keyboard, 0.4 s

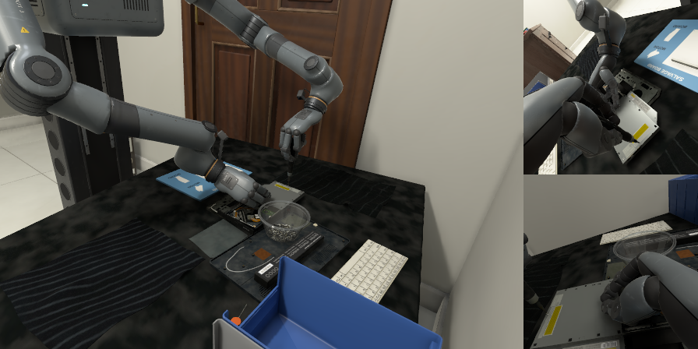R 36 427 748, 64 63 45, 58 -1 -82, 0, tips 17 42 123, 24 54 125, 6 44 71, -13 41 63. L 110 339 838, 1 100 -5, 73 2 68, 8, tips 17 -34 123, 24 -58 124, 6 -59 124, -14 -43 56. Base. Camera 960, 3 44 90, 100 -7 0

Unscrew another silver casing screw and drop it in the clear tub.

L> a2 f1 s3 q33 x8
